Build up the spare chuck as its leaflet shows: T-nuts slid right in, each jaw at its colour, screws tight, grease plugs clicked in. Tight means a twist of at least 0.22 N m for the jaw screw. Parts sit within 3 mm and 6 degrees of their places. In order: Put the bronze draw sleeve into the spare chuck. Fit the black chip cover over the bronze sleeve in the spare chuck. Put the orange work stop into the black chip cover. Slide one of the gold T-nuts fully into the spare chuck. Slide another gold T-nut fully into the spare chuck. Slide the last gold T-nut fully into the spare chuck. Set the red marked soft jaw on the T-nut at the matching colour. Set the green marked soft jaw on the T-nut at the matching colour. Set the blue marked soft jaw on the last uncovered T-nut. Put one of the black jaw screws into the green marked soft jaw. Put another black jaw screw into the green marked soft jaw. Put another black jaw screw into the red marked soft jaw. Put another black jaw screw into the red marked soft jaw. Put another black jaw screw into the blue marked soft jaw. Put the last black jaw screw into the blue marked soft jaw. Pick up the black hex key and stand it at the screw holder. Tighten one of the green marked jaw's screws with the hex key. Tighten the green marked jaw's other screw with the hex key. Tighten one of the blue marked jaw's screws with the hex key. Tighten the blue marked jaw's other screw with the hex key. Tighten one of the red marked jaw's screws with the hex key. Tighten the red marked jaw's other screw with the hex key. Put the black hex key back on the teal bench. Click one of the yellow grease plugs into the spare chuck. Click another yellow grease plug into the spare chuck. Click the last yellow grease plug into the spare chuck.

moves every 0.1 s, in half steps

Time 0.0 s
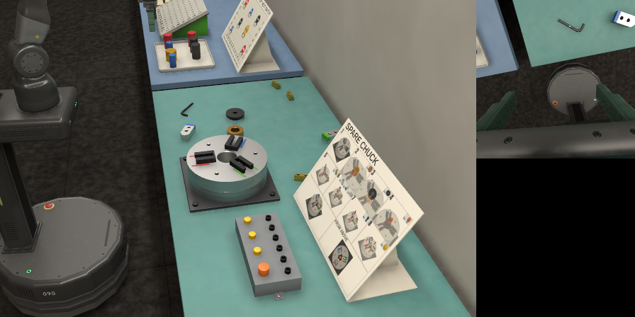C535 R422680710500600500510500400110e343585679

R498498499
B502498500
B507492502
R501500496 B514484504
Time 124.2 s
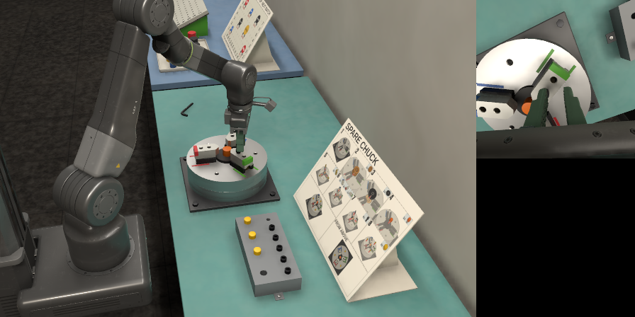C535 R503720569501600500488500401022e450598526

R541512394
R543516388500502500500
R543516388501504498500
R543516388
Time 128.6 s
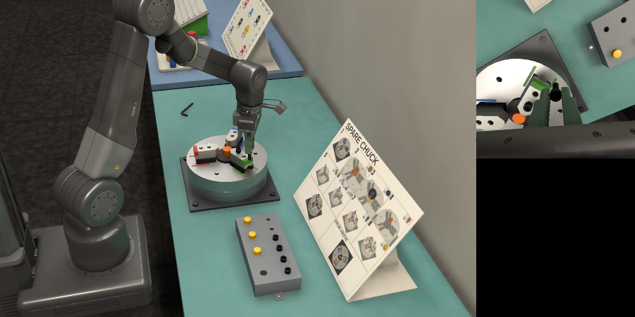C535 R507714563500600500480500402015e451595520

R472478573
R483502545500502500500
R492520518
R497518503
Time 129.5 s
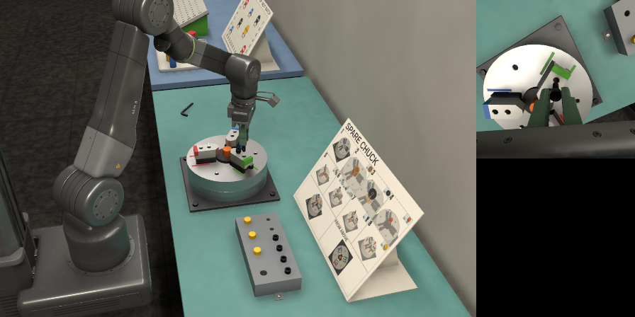C535 R504716572500600500479500402015e450598526

R499520497
R499522497
R499522497
R499526496
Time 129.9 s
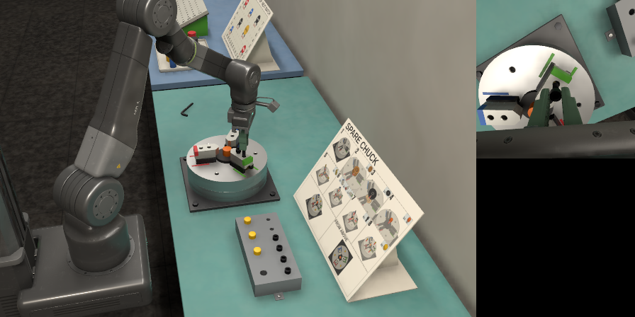C535 R504721572500600500479500402015e451599528

R499530497
R499526497
R499516497
R499508497
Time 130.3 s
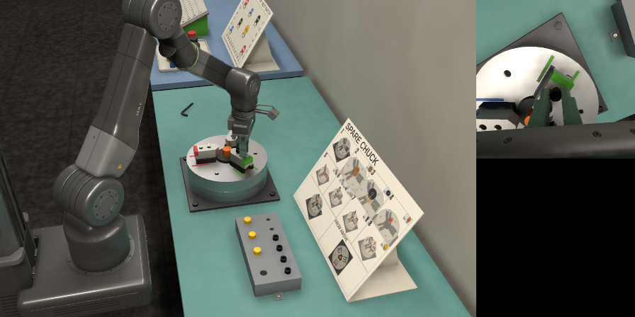C535 R504726572500600500479500402015e453602531

R499502497502508501500
R499502497500546500500
R499502497500588500500
R499502497500608500500
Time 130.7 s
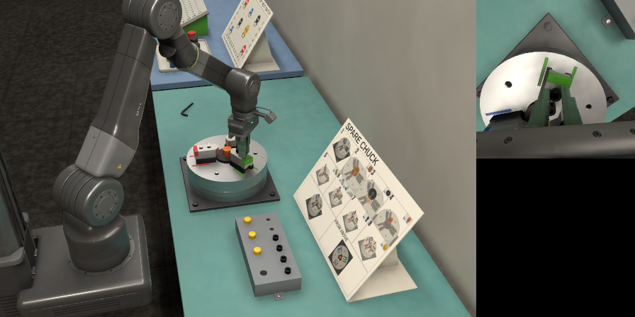C535 R504726572500600500448500414015e453602531

R499502497502612501500
R499502497500614500500
R499502497500606500500
R499502497500566500500
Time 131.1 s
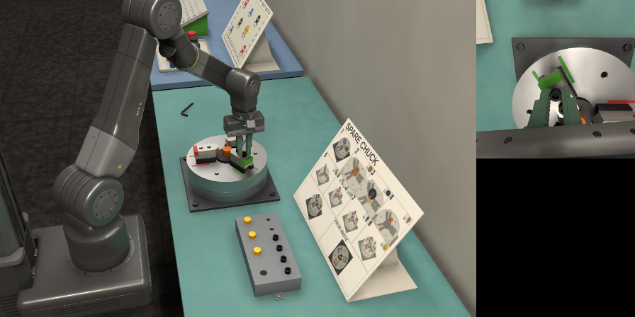C535 R504726572500600500402500479015e453602531

R499502497500524500500
R499502497500506500500
hold
hold
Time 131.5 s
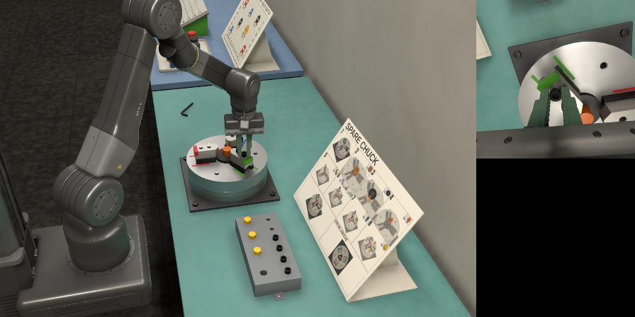C535 R504726572500600500400500490015e453602531

R499502497500500500510
R499502497500500500507
hold
hold
hold
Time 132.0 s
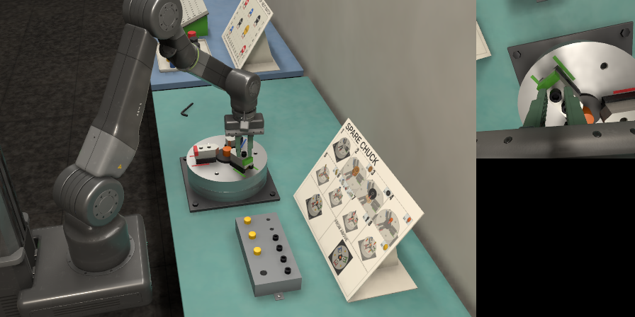C535 R504727572500600500401500490022e454602531

hold
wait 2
R499494497
R499482497
R500470494500498500500
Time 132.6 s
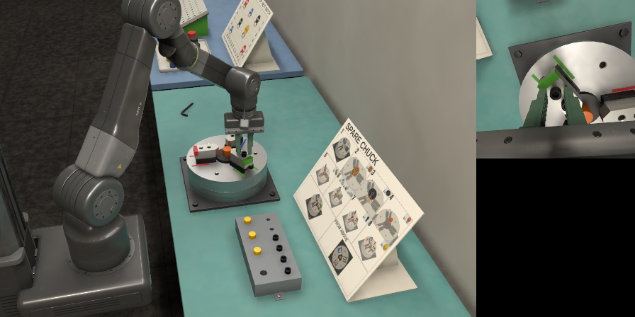C535 R504725572500600500401500490022e453601530

R506466475500492500500
R514472452500484500506
R523496423500474500500
R531518401500466500500
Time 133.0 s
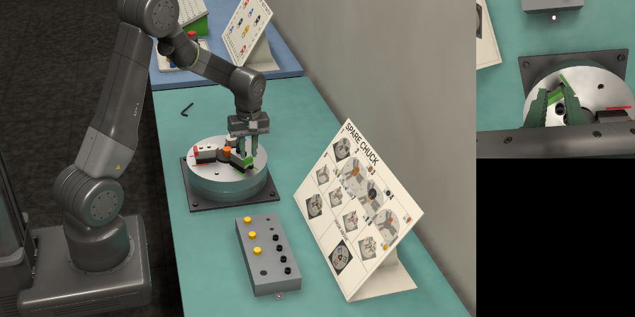C535 R508722559500600500403500475022e453598524

R536526390500462500500
R538526386500462500500
R536528383500462500500
R536528385500460500500
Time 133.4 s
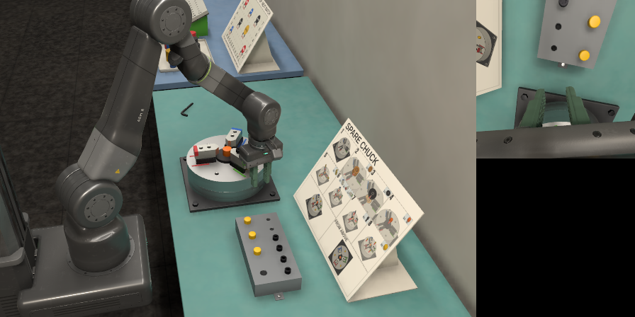C535 R516728535500600501414500448028e460597515

R536528385498460499500
R535528387498462499500
R532532397498464499500
R529534413499470497500
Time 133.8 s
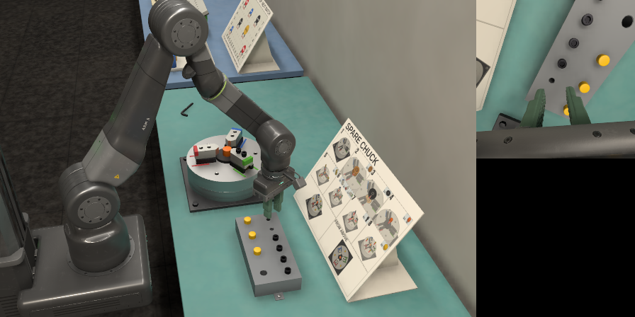C535 R524735512500600500432500427028e470600506

R516536446499482497500
R505532478498492499500
R499520496
hold
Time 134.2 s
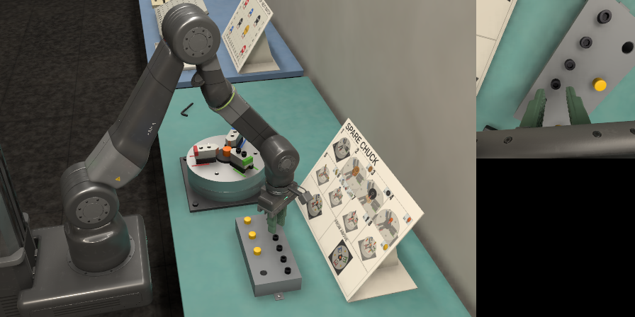C535 R526741507500600500436500423028e476603505

hold
hold
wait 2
R498508499
R498520499
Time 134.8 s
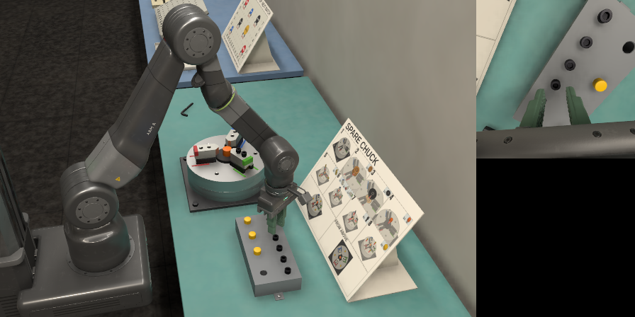C535 R526742507500600500436500423028e477604505

R498532499
R498536499
R498532499
R498522499
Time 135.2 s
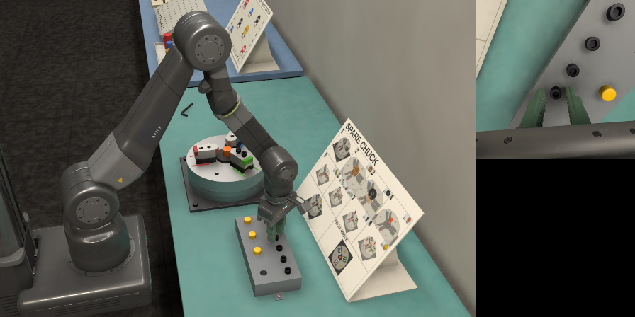C535 R526749507500600500436500423028e482608507

R498510499
R498502499
hold
R498498499502500501472
hold
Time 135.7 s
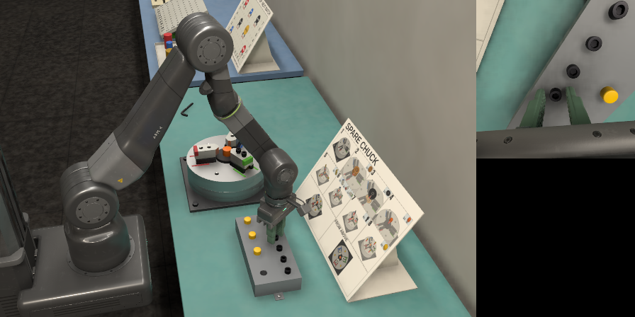C535 R525750507500600500436500423028e483609507

hold
hold
hold
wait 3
R499482497
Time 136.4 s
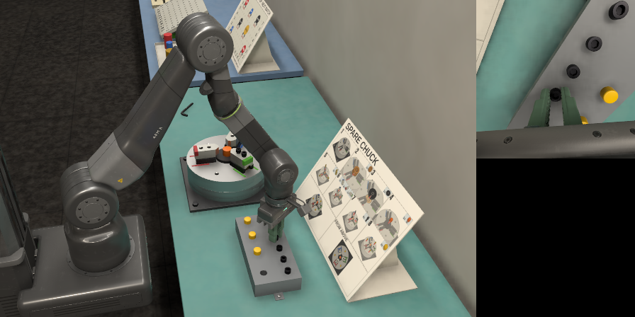C535 R525750507500600500436500423015e483609507

R498462499
R497434503
R489416513500498500500
R471426543500494500500
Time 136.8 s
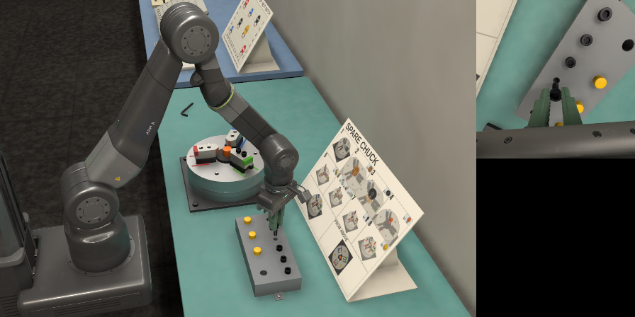C535 R525737508500600500437500423015e473601504

R450450574500492500500
R440466594500492500500
R435468601500490500500
R432468604500490500500
